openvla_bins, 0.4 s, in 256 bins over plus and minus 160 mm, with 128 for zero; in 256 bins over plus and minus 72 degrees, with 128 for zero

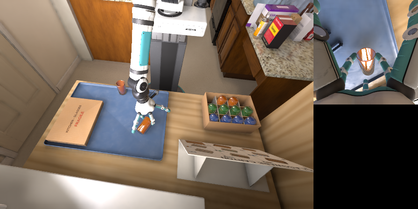R -43 75 800, 15 67 73, -7 74 -66, 158, tips 0 -118 127, 111 -36 129, 20 29 154, -69 95 129, -33 -9 153. Base. Camera 1552, 2 -56 -83

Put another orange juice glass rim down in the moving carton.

128 129 131 128 128 128 255 128 128 128 128 128 128 128 128 128 128 128 128 128 128 128 128 128 128
